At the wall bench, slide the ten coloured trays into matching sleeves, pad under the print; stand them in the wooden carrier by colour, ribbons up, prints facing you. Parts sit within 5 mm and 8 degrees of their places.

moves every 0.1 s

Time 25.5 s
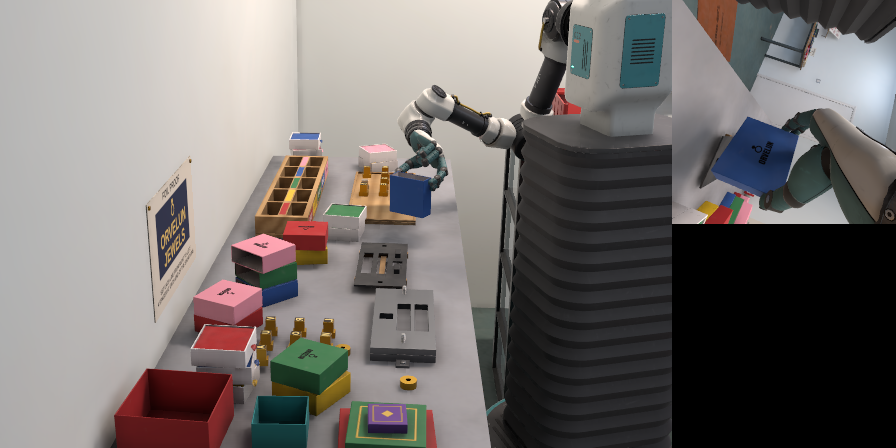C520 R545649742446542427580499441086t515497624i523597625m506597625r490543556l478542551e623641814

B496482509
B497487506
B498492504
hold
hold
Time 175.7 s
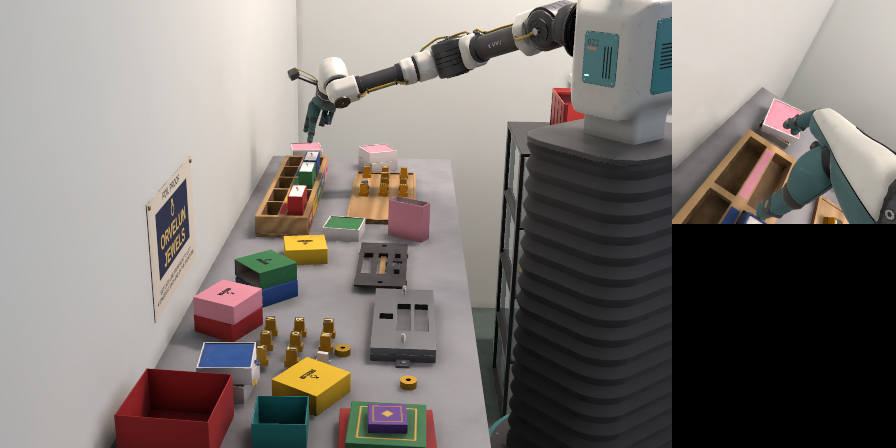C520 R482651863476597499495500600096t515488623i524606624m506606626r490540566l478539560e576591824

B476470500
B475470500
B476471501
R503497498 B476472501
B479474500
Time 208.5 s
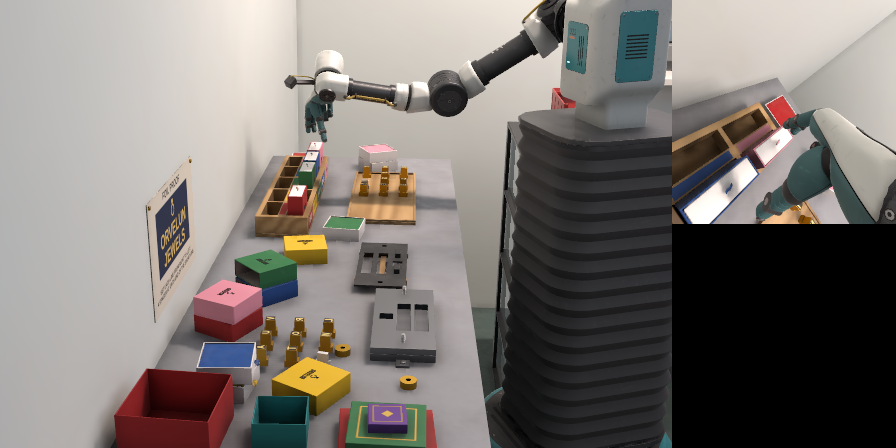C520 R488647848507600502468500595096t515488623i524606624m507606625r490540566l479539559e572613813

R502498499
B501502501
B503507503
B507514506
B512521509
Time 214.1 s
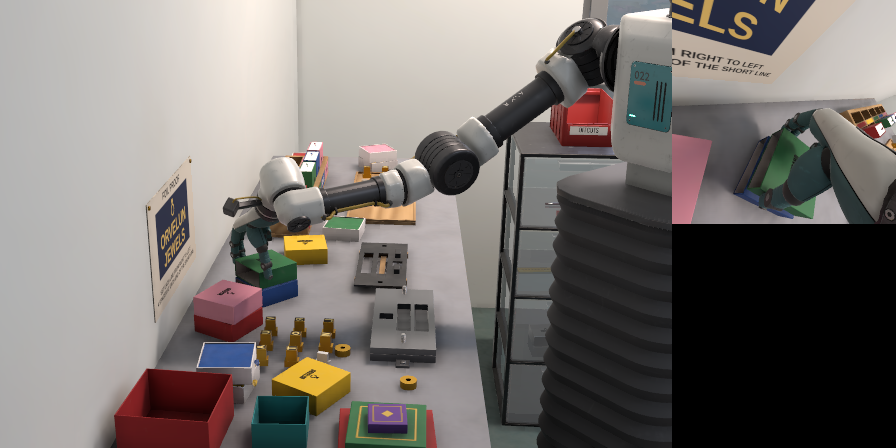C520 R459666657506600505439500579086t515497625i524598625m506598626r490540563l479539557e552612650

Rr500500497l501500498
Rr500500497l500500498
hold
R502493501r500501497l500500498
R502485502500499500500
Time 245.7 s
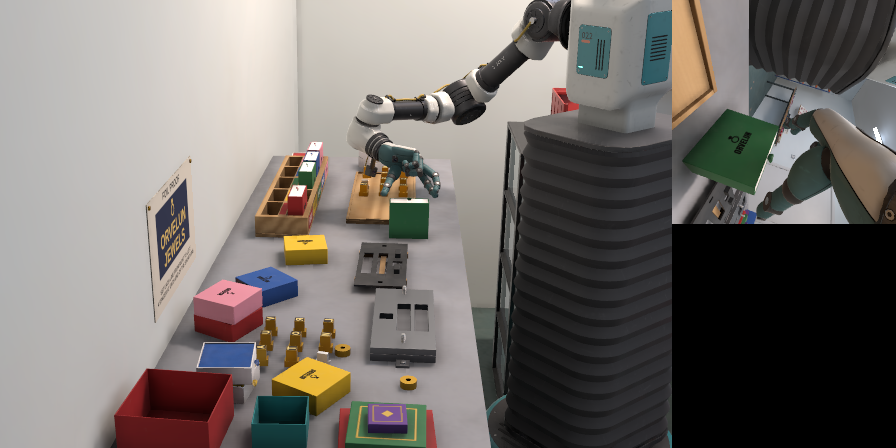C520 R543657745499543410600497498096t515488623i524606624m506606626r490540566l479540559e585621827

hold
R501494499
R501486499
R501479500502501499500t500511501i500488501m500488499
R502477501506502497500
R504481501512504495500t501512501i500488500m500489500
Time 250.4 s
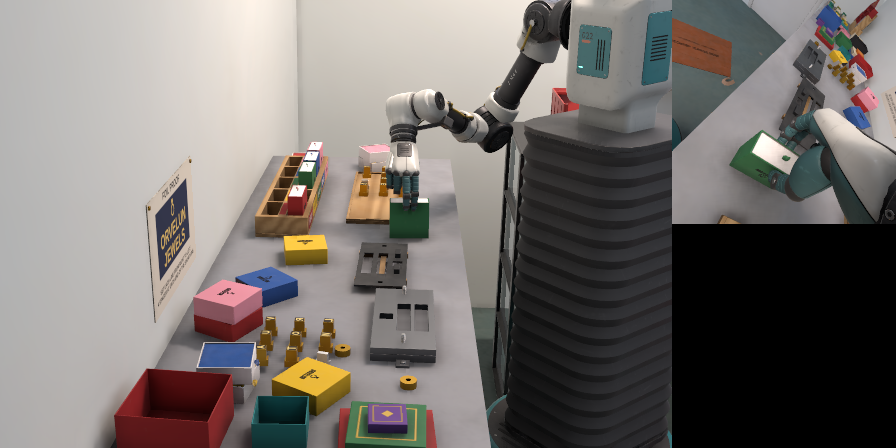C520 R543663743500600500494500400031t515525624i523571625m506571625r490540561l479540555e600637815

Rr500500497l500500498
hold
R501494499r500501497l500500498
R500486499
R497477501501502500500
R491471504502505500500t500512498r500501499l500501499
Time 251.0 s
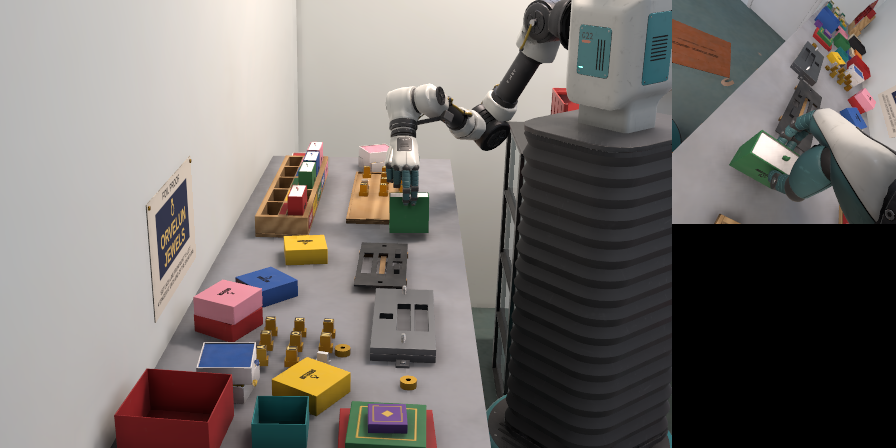C520 R542658743500600500493500400031t515525624i523571625m506571625r490541557l479540552e597635817

R481469510503512499500
R467469517505520498500
R457472524505526498500t501513497r499501499l500501499
R453476528505529500500
R452480531505531501500
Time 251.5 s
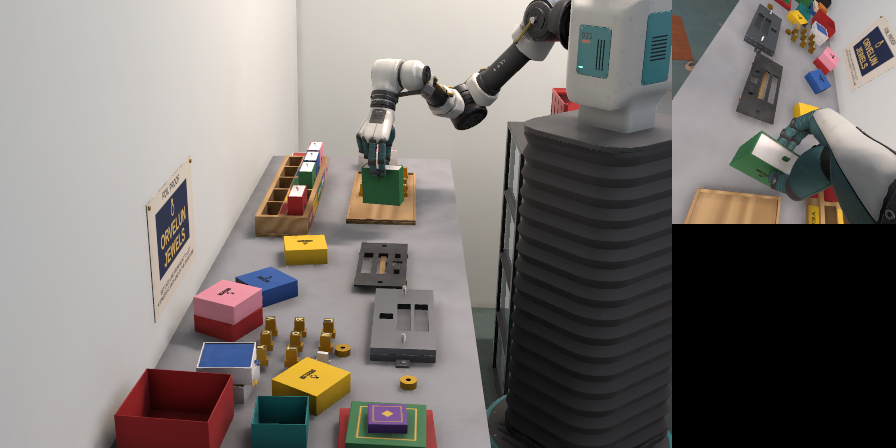C520 R525644754504600507459508409031t515524624i523570625m506571625r490542556l478542551e584623825

R452482533504531502500
R452484536503530503500
R454485537502529504500
R454486539502529506500
R456486540501528507500
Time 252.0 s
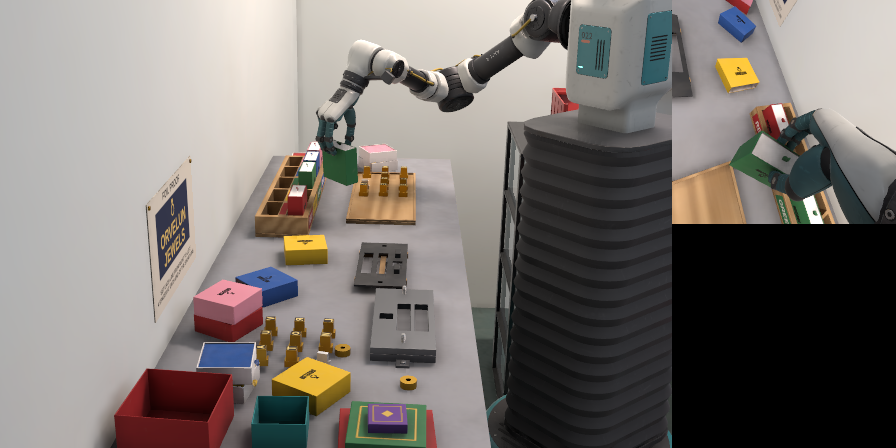C520 R500636773504600509417508444031t515524624i523570625m506571625r490542556l478542551e577613829

R458488541500527508500
R459489543500527509500
R461494545500526510500
R462499546499525511500
R467509543499522511500
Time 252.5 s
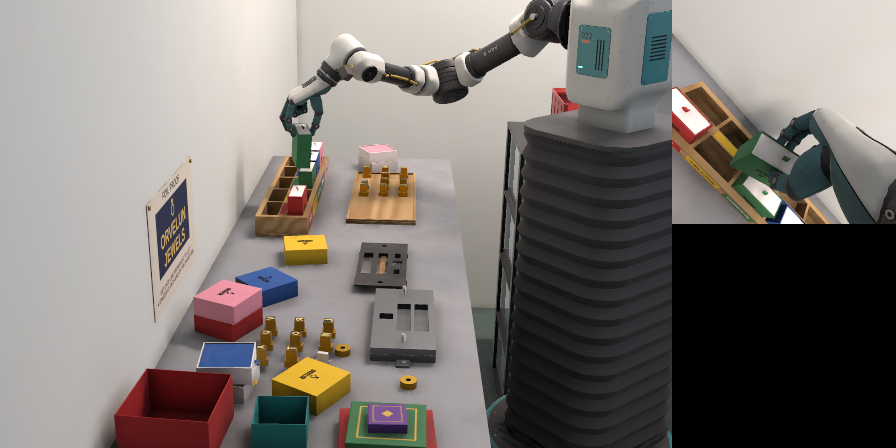C520 R477632796492599508401493488031t515524624i523570625m506571625r490542556l478542551e574609831

R475522535499518510500
R485529524500512507500
R493528512500506504500
R499519503
hold
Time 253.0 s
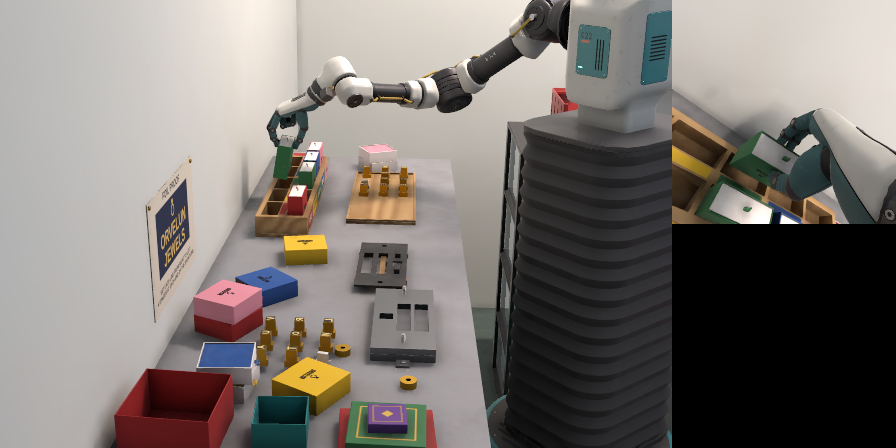C520 R469644807484598509402483508031t515524624i523570625m506571625r490542556l478542551e576614828

R502501499
hold
hold
R501503500501502500500
R502507499502503499500
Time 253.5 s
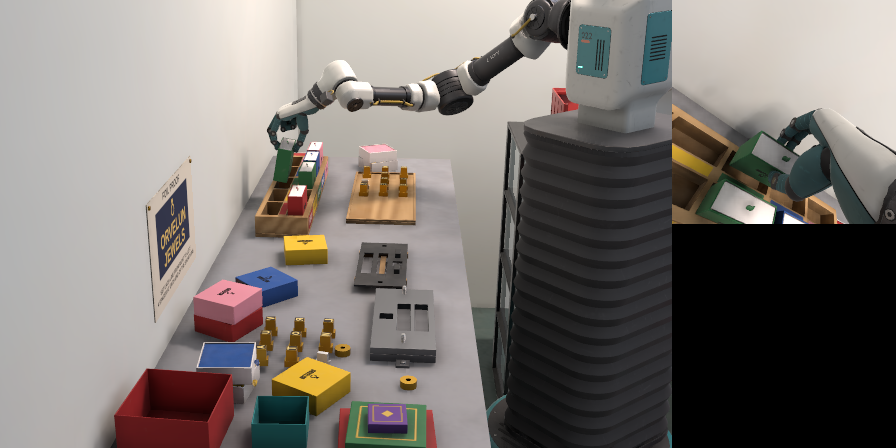C520 R469646807484598510402483509031t515524624i523570625m506571625r490542556l478542551e577615827

R502509499
R501506499
R502503498
R503501497
R503499497500501499500
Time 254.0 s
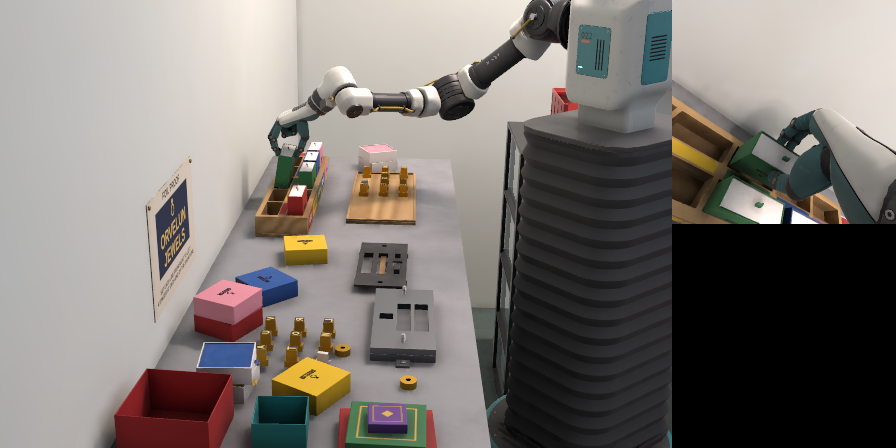C520 R470650806485598511402484510031t515524624i523570625m506571625r490542556l478542551e577618824

R502499498500501498500
R499500499499500496500
R496502501497499494500
R494504503496499492500
R494507505495500491500
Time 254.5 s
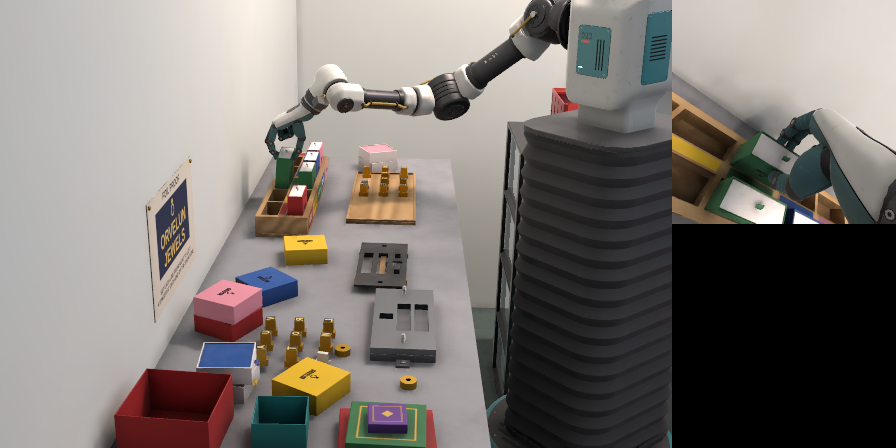C520 R468652807496600507401495510031t515524624i523570625m506571625r490542556l478542551e574617821

R495510504495500493500
R496512503496500495500
R499513502
R500512501
R502509500t502513497i500494499r500501500
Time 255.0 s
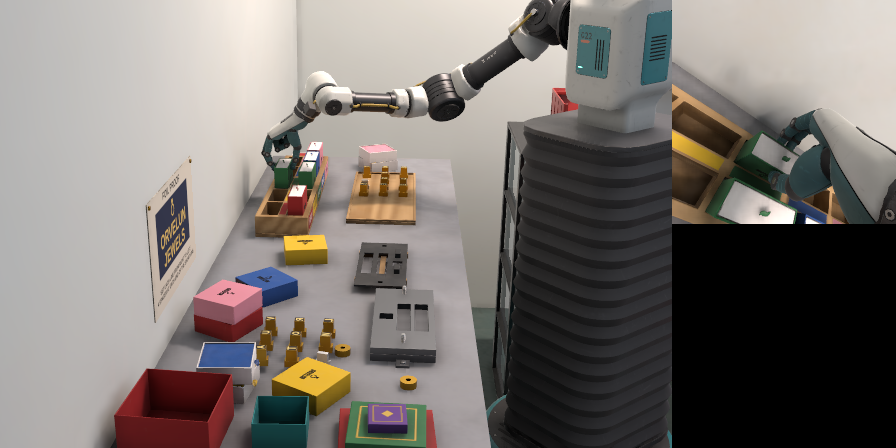C520 R466659808502600502401502510031t515524624i523570625m506571625r490542556l478542551e570616816

R502506500
hold
R501499500
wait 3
Rt501507498i499497499m500497499
Rt500500501i500499500m500499500
Rt500498500i500502500m500502500
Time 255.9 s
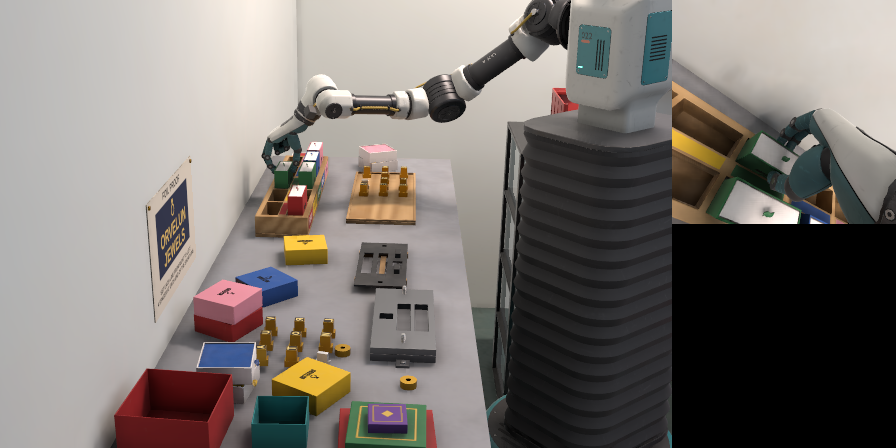C520 R466660808502600502401502510033t515523625i524571625m507571625r490543556l478542551e570617815

Rt500496500i500504500m500505500
Rt500496499i500505500m500505500
Rt500496500i500503500m500503500
Rr500500503l500499501
Ri500501500r500499504l501498505
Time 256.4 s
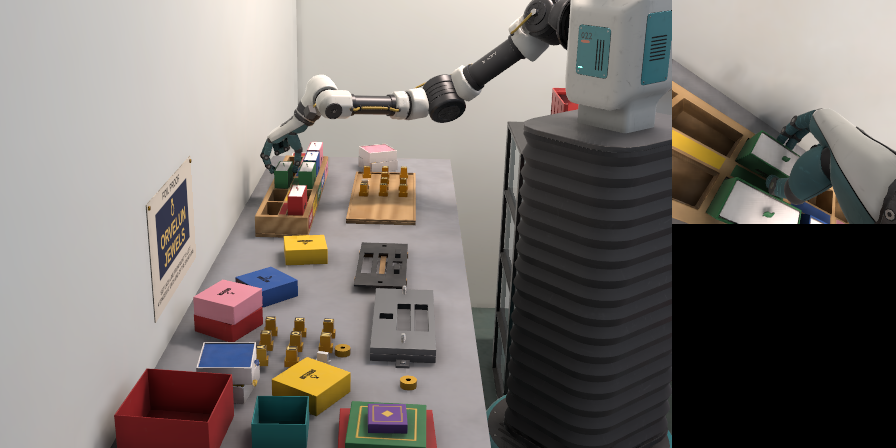C520 R466661808502600502401502510043t515518624i524575625m507576625r490543558l478541551e570617815

R502493500r500498507l500498504
R502485500m500501500l501498504
R503477502500503500500t500488500i500512500m500512500r500500503l501498503
R508474506501509499500t500477500i500524500m500524500r500500502
R514477513503517498500t500473498i500527499m500528500r500500502l500500502
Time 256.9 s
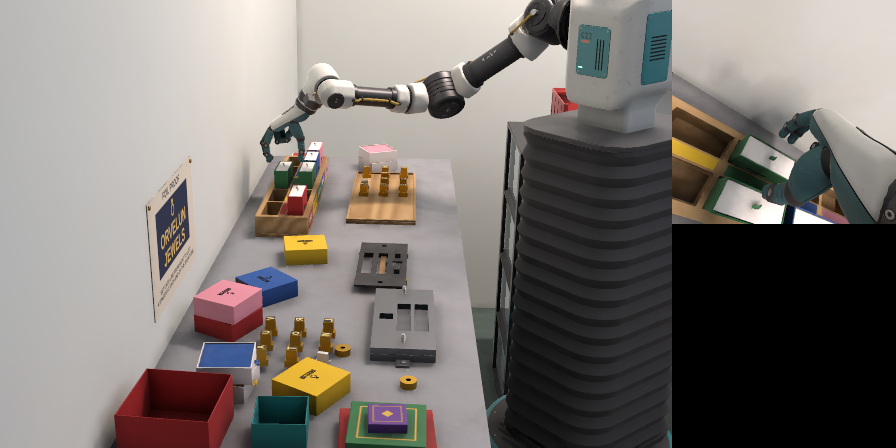C520 R468652810503600503402502519077t515502625i524594626m507593625r490541564l479538557e570615818

R520483521505525497500t500481498
R524490525505531496500r500499501
R525494527506533496500r500499501l500501501
R526497528506534495500
R526499527506534495500
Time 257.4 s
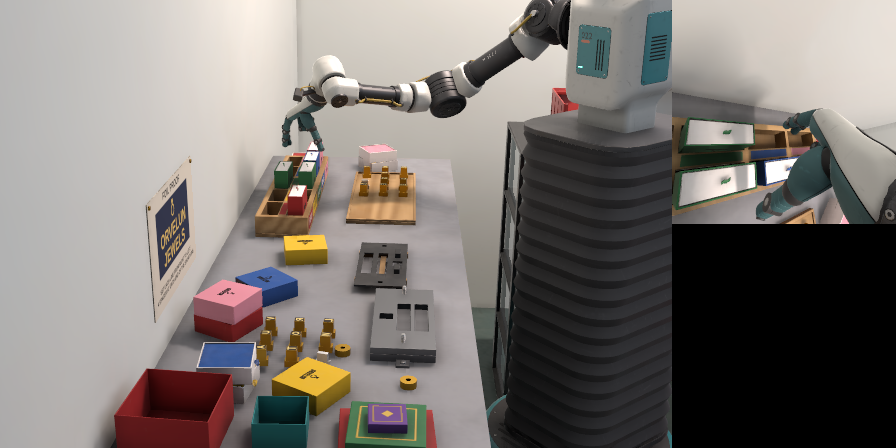C520 R480649824513599508427504568096t515488623i524606624m507606625r490540566l478539559e571615820

R525501526506533495500
R524503524506530496500
R520502520505525496500
R516502516504519497500
R510500509502512498500
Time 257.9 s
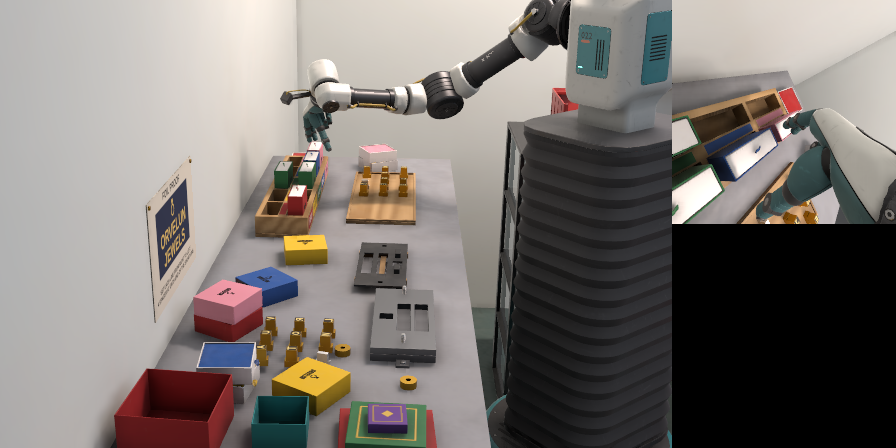C520 R490650835522597508464500593096t515488623i524606624m507606625r490540566l478539559e569615816

hold
hold
hold
hold
B501501501
R501498500 B505504503
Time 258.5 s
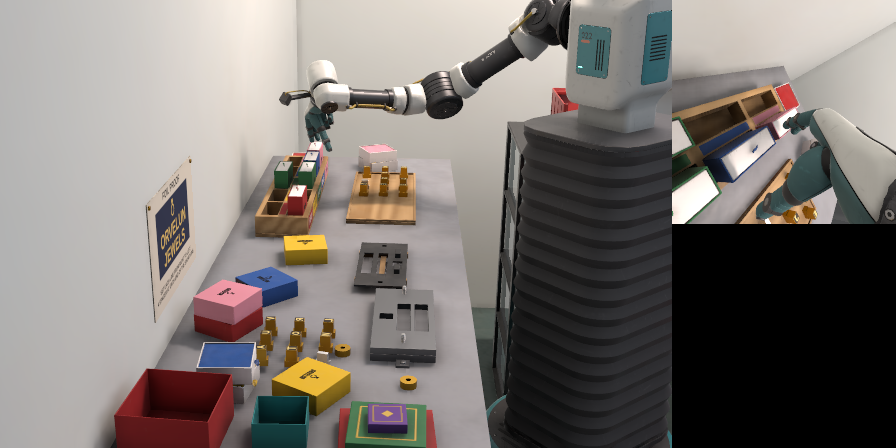C520 R491650835523597508466501594096t515488623i524606624m507606625r490540566l478539559e569615816

B511509506
B518515509
B524519512
B529524515
R500499498 B533528517
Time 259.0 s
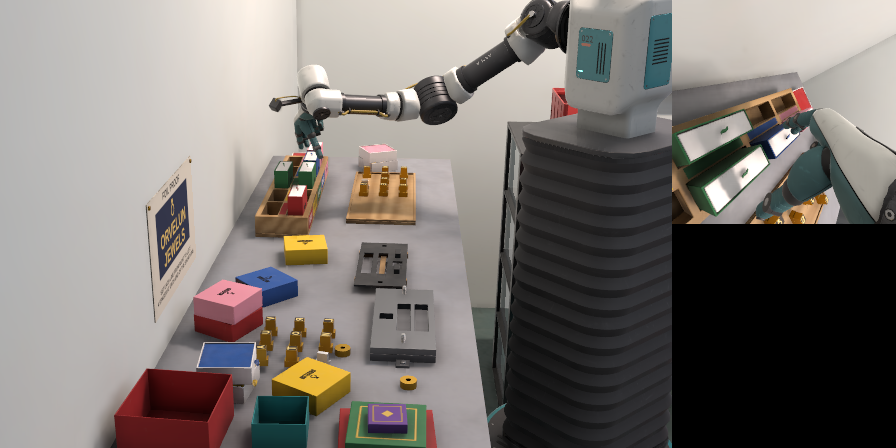C520 R483650813522597509462501593096t515488623i524606624m507606625r490540566l478539559e563615800

B537532520
B541535522
B544537524
B548540525
B549542526
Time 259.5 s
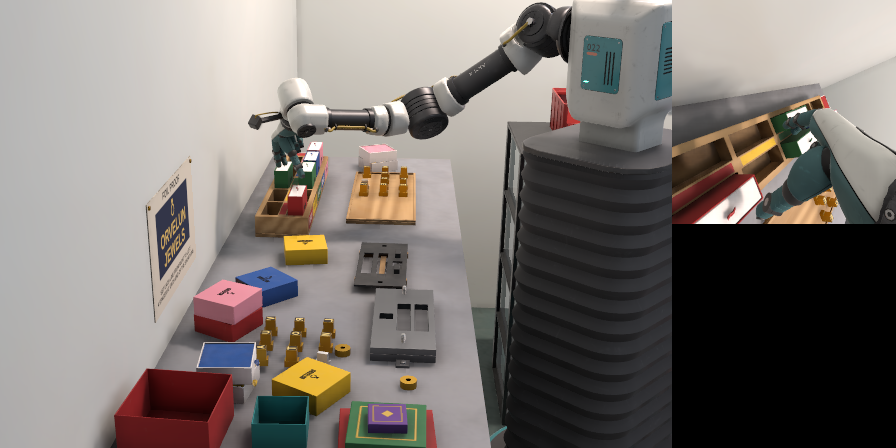C520 R472650769522597510455501589096t515488623i524606624m507606625r490540566l478539559e553615764

B551543527
B551543527
B551543527
B549542526
B548542526
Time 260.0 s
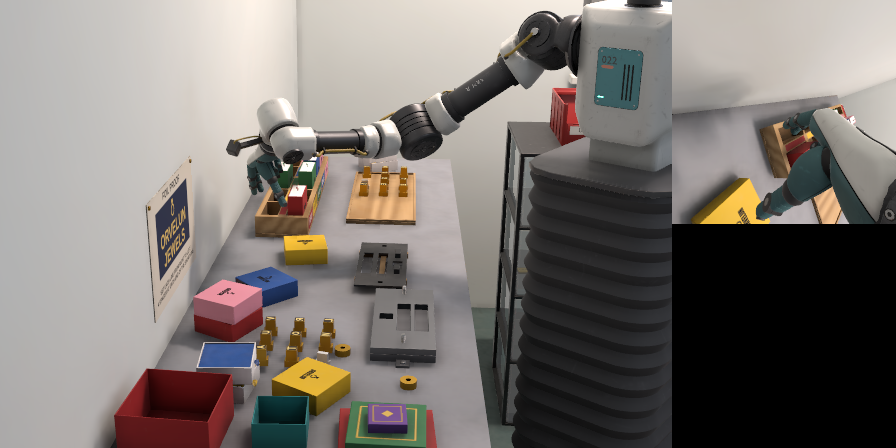C520 R463651715521597513446500584096t515488623i524606624m507606625r490540566l478539559e544615718

B545539524
B542536523
B539532521
B535529519
B531526516
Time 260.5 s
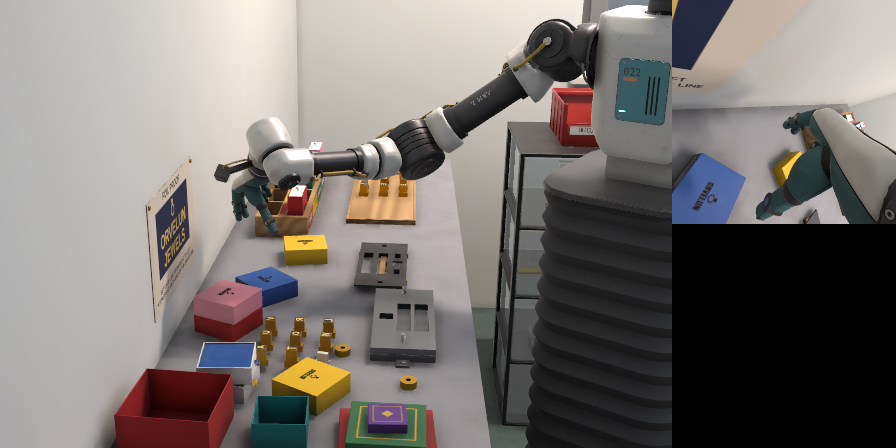C520 R460651673520597514439500580096t515488623i524606624m507606625r490540566l478539559e540614682

B526522514
B520517511
B513511507
B508506504
hold
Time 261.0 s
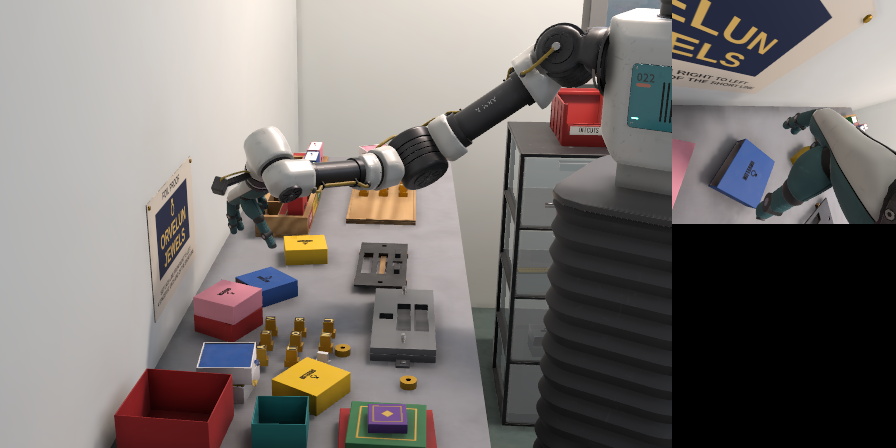C520 R459650657519597515437500578096t515488623i524606624m507606625r490540566l478539559e539614666

hold
hold
hold
hold
hold
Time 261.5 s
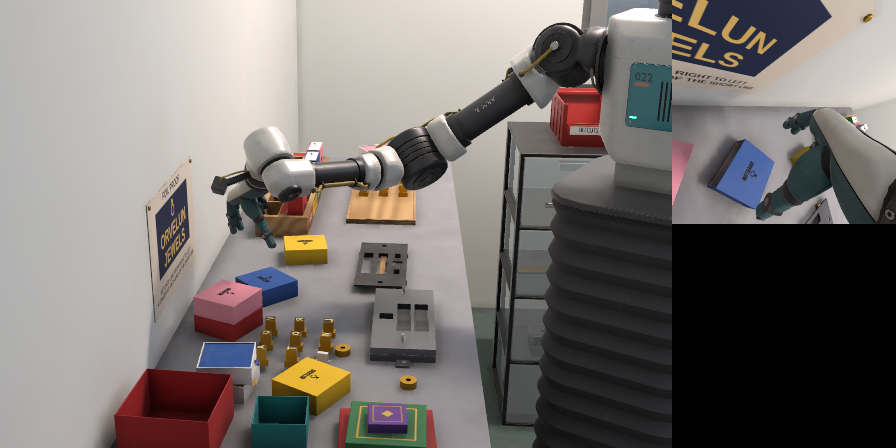C520 R459650657519597515437500578096t515488623i524606624m507606625r490540566l478539559e539614665

hold
hold
hold
hold
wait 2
R502509497
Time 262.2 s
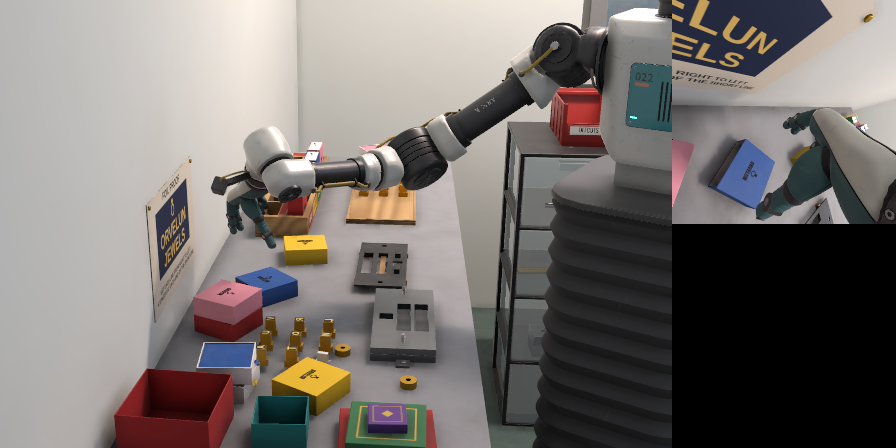C520 R459650657519597515437500578096t515488623i524606624m507606625r490540566l478539559e539614665

R501521495
R502528494
R501525495
R502516497
hold
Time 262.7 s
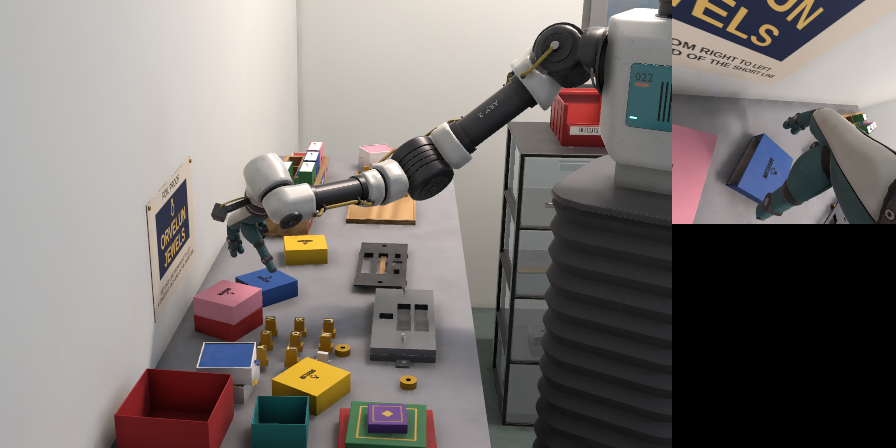C520 R459662655519597515437501578096t515488623i524606624m507606625r490540566l478539559e542618660

hold
hold
R501498500
hold
hold
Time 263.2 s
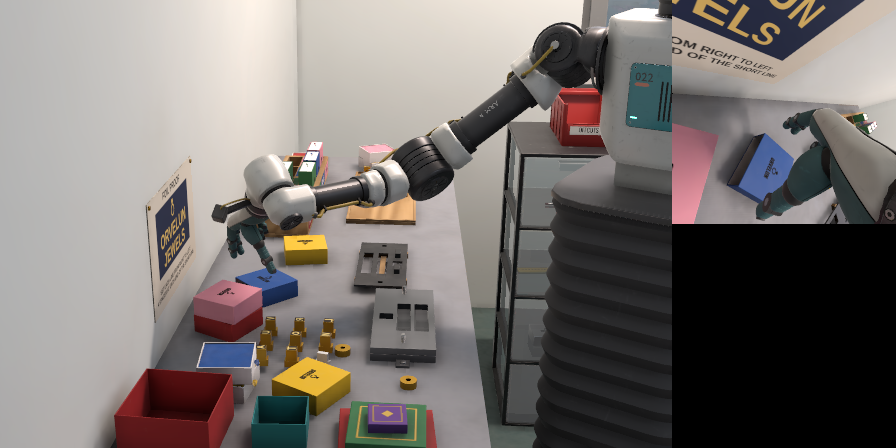C520 R459662655519597515437500578096t515488623i524606624m507606625r490540566l478539559e542618660

R501506500501499501500
R501515501
R501521501
R501520500
R501518499
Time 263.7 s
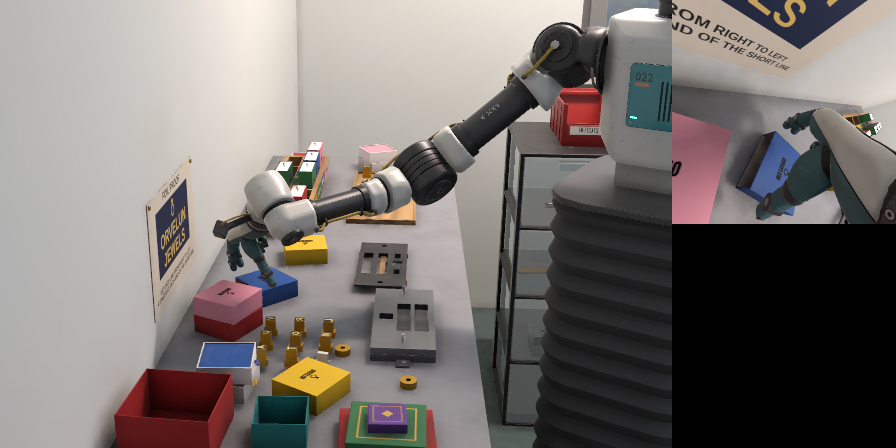C520 R459671655519597516436500577096t515488623i524606624m507606625r490540566l478539559e543620657

R501514500
R502508500
hold
hold
Rt500509501i500492501m500493500
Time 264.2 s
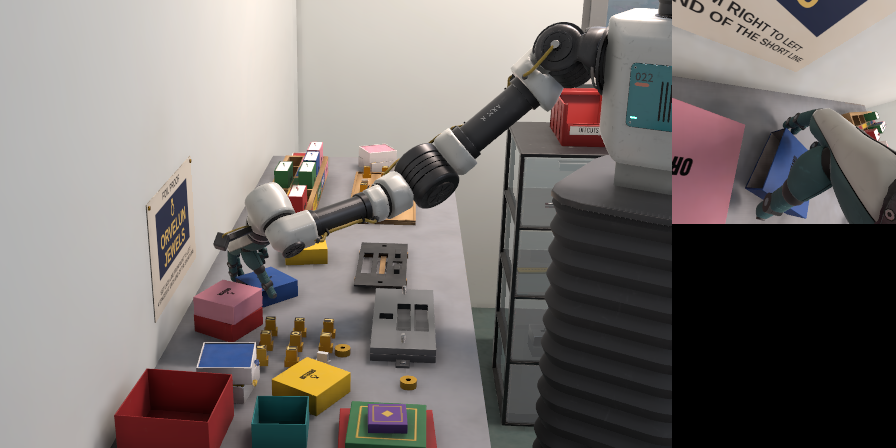C520 R459675655518597516436499577096t515488623i524605624m507606625r490540566l478539559e543620655

Ri500491501m500489500
Rt500508501i500492501m500494500
Rt500502500i500499500
Rt500508502i499497501m500499501r500500499
Rt500514502i499494501m500495500r500500497l501501498
Rt500517502i499491502m500492501
Rr500500497l501501497
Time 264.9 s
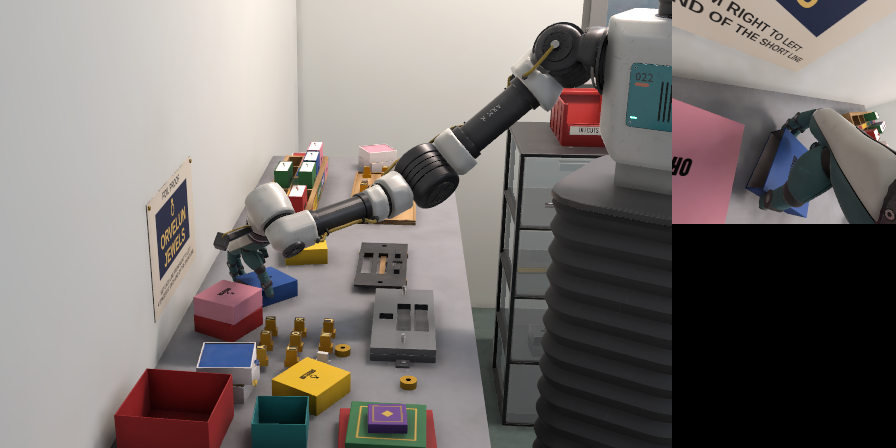C520 R459675655518597516436499577086t515497625i524598625m507598625r490540563l479540557e543620655

Rt501515501i500490501m500492500r500500497
Rl500500498
Rr500500497l500500498
hold
Ri499492501r500501497l500501498
hold
R502497500m499494500r500501498l500501498
hold
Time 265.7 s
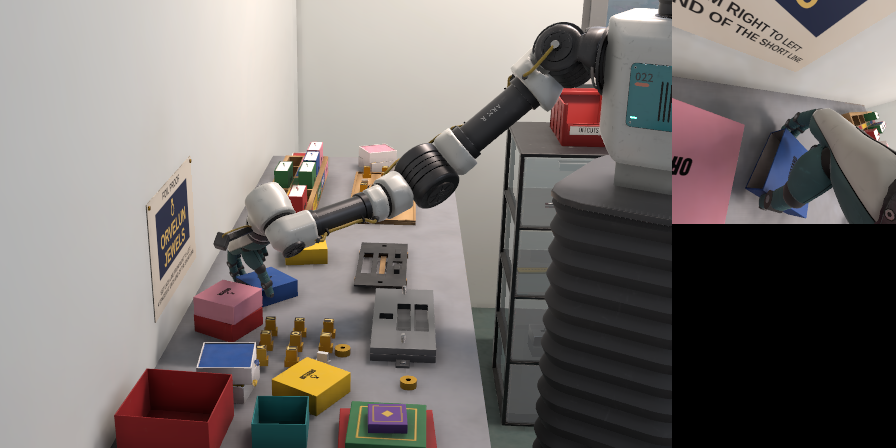C520 R459675655518597516436499577086t515497624i524597625m506597625r490541558l478541552e543620655

hold
Rr500501499l500500499
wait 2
R502489500m500494500r499501499
R502479499499500499500
R504470496496497496500
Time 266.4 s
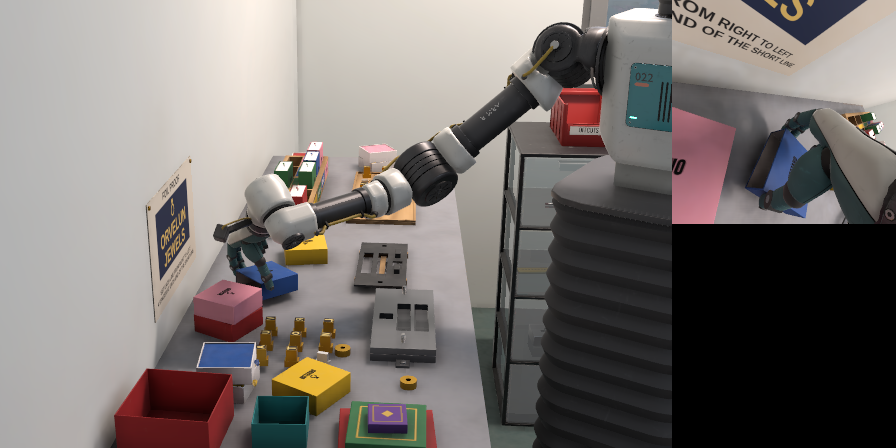C520 R459670655519597515436501577086t515497624i524597625m506597625r490542556l478541551e543620657

R506467492492493493500
R510466486486488488500
R513469480481484485500
R514473477478481484500
R515478477477480485500
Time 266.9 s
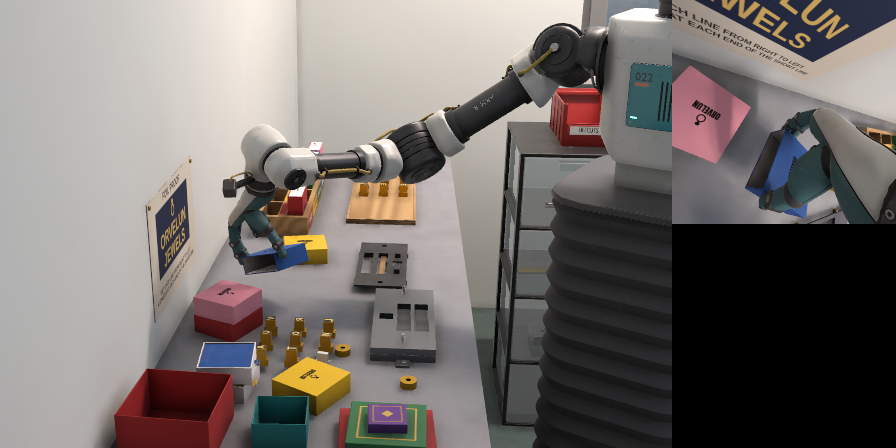C520 R465655645539592495423536553086t515497624i524597625m506597625r490543556l478541551e539613670

R515482476476480487500
R516484475474481489500
R517486474472481491500
R517486474472481493500
R517488473471482494500
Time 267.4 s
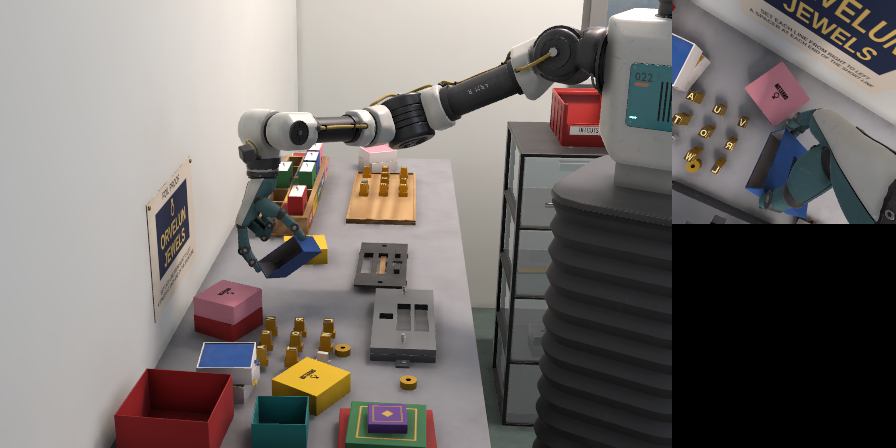C520 R474648631560576474422562501086t515497624i524597625m506597625r490543556l478541551e536600685

R517489471469483496500
R517491471468484498500
R518492471468486500500
R519494470467489502500
R520496469466491503500
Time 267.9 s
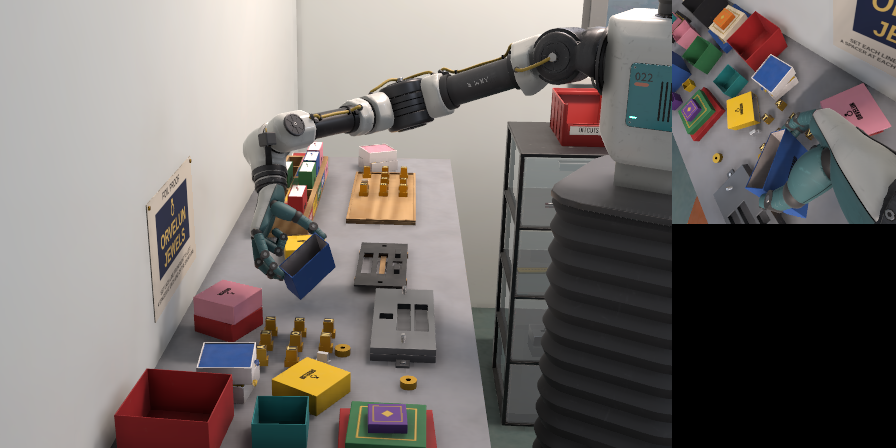C520 R484644615570555455429548449086t515497624i524597625m506597625r490543556l478541551e536594692

R520498469466493504500
R521500468465496505500
R520504468467500505500t499515501
R519508471471502505500
R515512478479503504500
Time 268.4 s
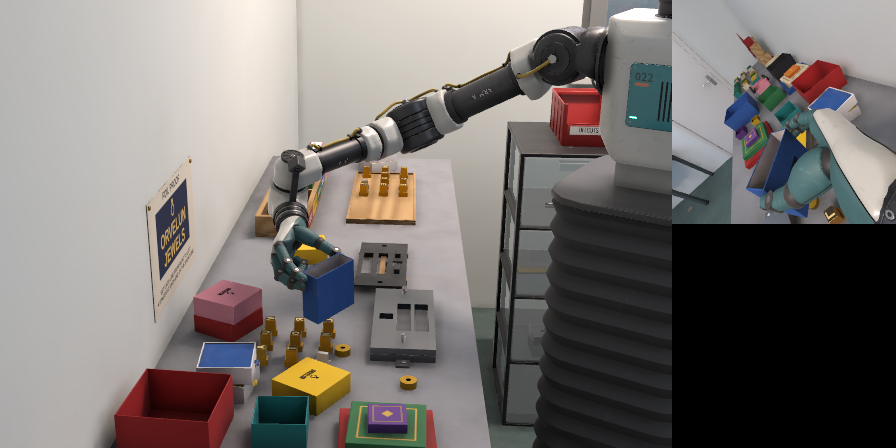C520 R494646599569529434430506429086t514497624i524597625m506598625r490543556l478541551e541604690

R510513486487503502500
R505508493494501501500t502514501
R503502497498500500500i500493501
Rm500494500
Rt501512501m500495500
Rt501511501i500494501
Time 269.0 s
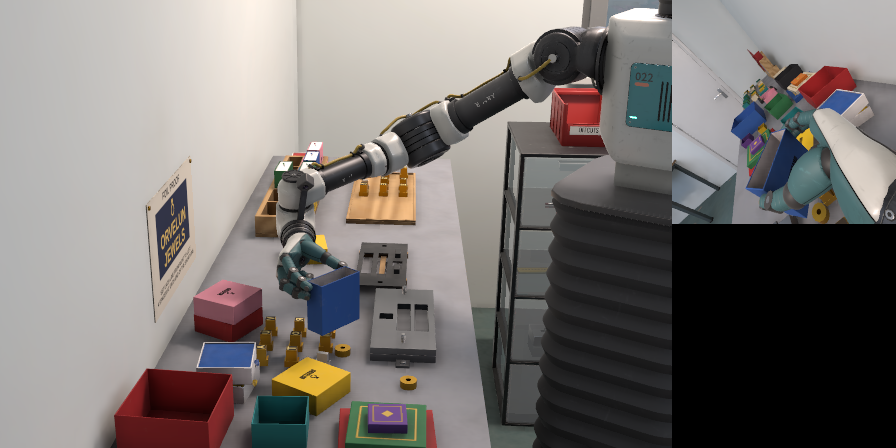C520 R495649596568524431428500430086t515497624i524597625m506598625r490543556l478541551e543610687

Rt500510501i500495501m500496500 B500500496
Rt501509501m500497500 B500501484
B500502466
B500503450
B500503439
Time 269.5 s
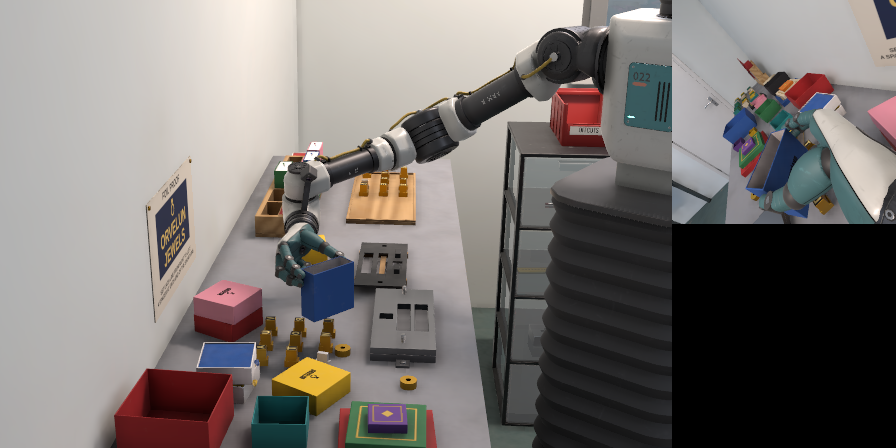C520 R493649612560524424421500438087t515497624i524598625m506598625r490543556l478541551e549610695

B500503434
B501503434
B501503441
B500503452
B500502467
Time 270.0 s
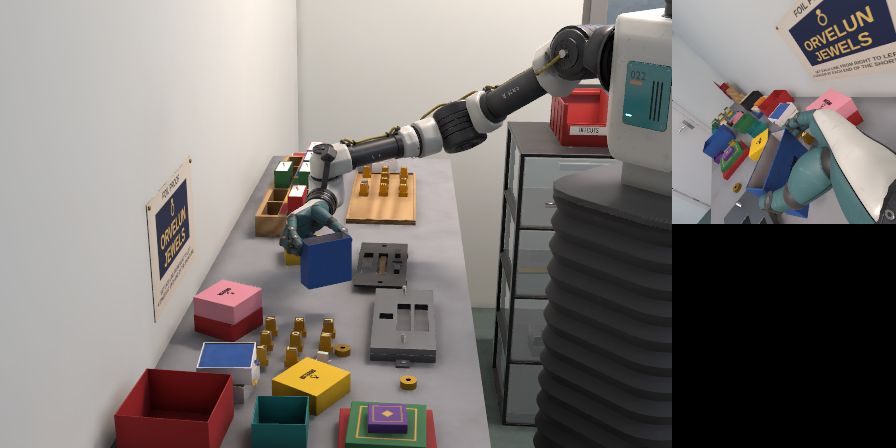C520 R493649643542524413410500457087t515497624i524598625m506598625r490543556l478541551e566610713

B500501485
hold
hold
hold
hold
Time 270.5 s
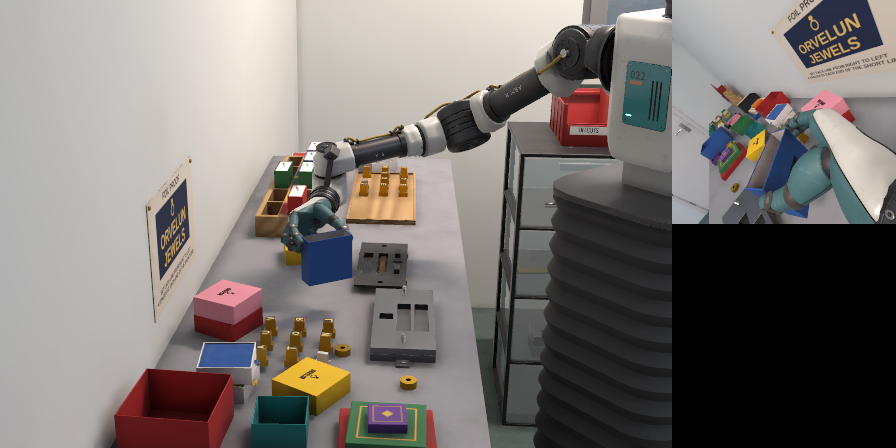C520 R493649645541524412409500458087t515497624i524598625m506598625r490543556l478541551e569610715

hold
R501509500
R499521500499501500500
R499530499498501500500
R500531499
